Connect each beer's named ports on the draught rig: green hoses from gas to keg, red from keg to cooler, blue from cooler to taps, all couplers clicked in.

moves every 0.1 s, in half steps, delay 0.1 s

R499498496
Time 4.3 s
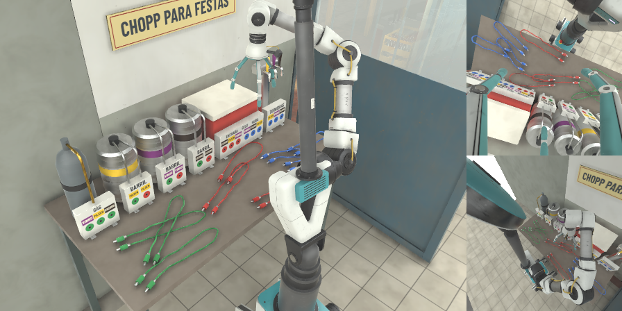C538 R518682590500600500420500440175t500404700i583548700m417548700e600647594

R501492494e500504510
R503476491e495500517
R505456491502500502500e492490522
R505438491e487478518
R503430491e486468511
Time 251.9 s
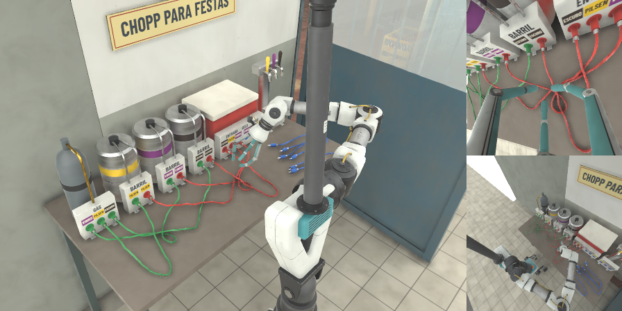C538 R505764587449586496586551508034t500477699i521512699m480512699e629703574

B501449500
B501444500
B500440501
B500436501
B500434500
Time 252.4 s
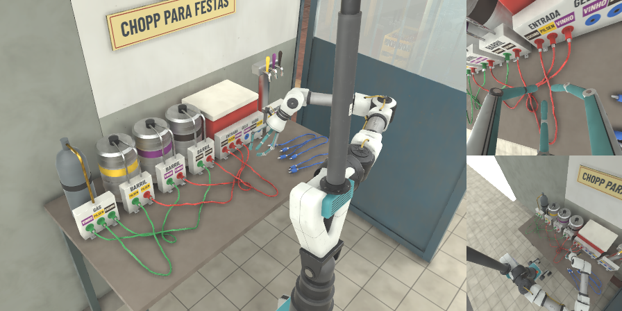C538 R525765608449586496586551507034t500477699i521512699m480512699e648703593

B501433500
B501434500
B501436500
B500440500
B500445500
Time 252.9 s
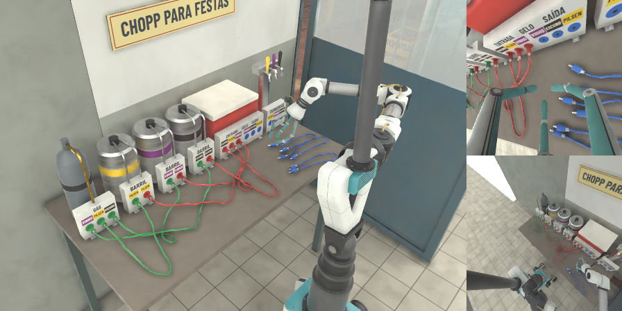C538 R549765633449586495585551507034t500477699i521512699m480512699e672703618

B500451500
B501457500
B501465500
B500474500
B500483500
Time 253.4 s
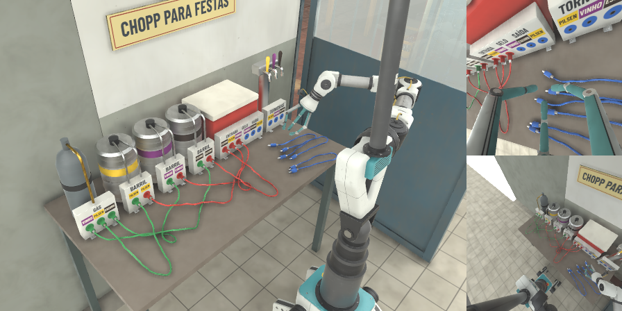C538 R565765649449586495585551507034t500477699i521512699m480512699e688703637

hold
hold
hold
hold
hold
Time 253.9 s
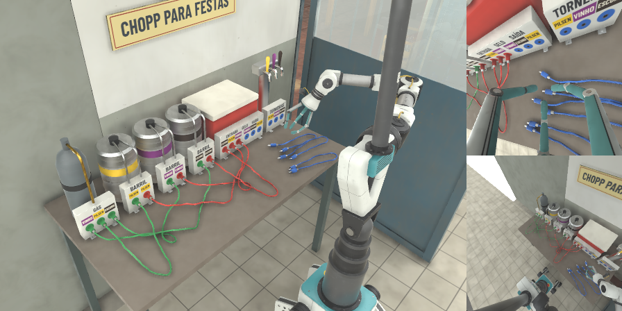C538 R566764650449586496586551508034t500477699i521512699m480512699e691703640

hold
R487524504 B500500500
R471550507500498500500
R455574510500496500500
R451580510
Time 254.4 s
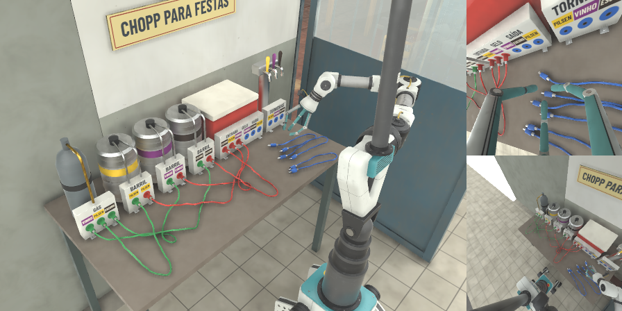C538 R564769651449586495586551508034t500477699i521512699m480512699e690704640

R457572511500496502500
R465558508
R478536504
hold
hold
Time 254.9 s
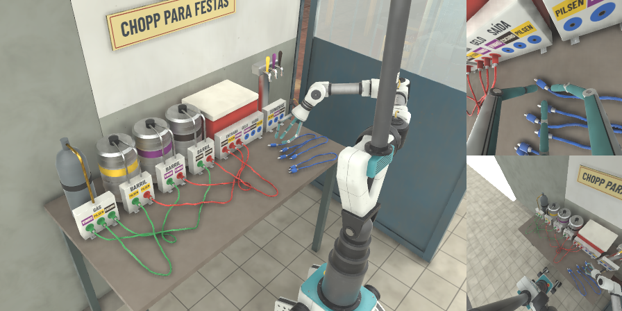C538 R557782654449586494585552510034t500477699i521512699m480512699e681707644

hold
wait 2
R485512496
R471524495
R469538495
R475542496
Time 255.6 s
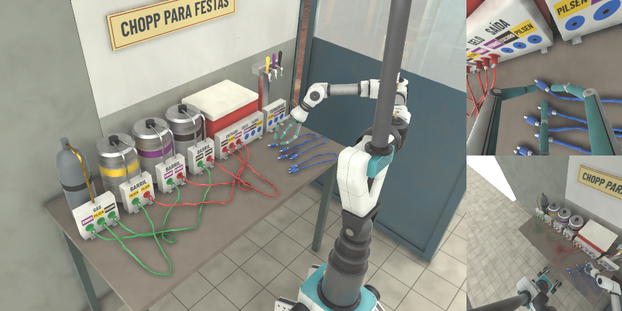C538 R555784653448585494585552510034t500477699i521512699m480512699e679708645

R489538496
R495532495e490504504
Re496502501
Ri500501501
R500510498t500502500i499501501m501501501
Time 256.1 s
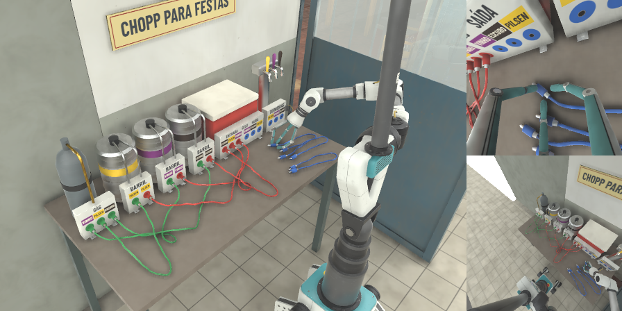C538 R552790653448585494585552510032t500477699i520510698m480510698e675709646

Rt500505500i497500501m503500501
Rt500500501i497500501
Rt500499500i497500501m503501501
Ri496500501m504500501
Ri496500501
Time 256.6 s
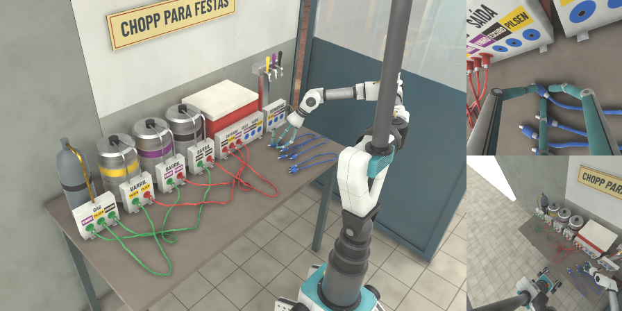C538 R552790653448585494585552510027t500477700i517507699m483507699e675709646

Ri496500501m504500501
Ri495500500m505500500
Ri495500500m500502500
Rt500504499i495500499m504500499
Rt500508498i491497497m509498497
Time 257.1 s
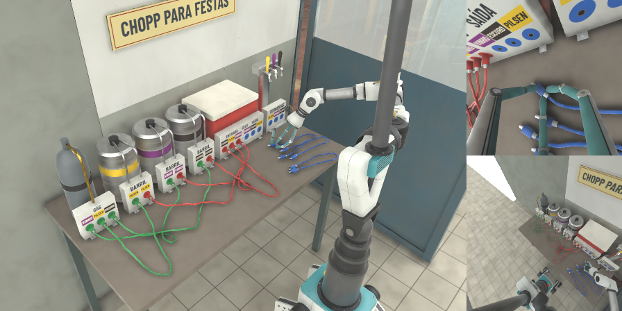C538 R552791653448585494585552510022t500476699i513505699m486505699e675709646

Ri492497497m510497497
hold
hold
hold
Rm507496498
